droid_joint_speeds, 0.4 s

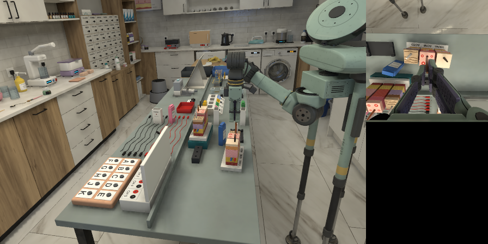R joints 49 114 -61 109 -57 106 -95, 601 90 212, 0 0 -100, 24 97 0, 6. Torso joints 617. Base. Camera 850 1077 631, -2 -92 -39, -100 5 -6

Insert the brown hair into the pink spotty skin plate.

[0.00, -0.03, -0.06, 0.05, -0.02, -0.05, 0.01, 1.00, -0.002, 0.000, 0.000, 0.000]
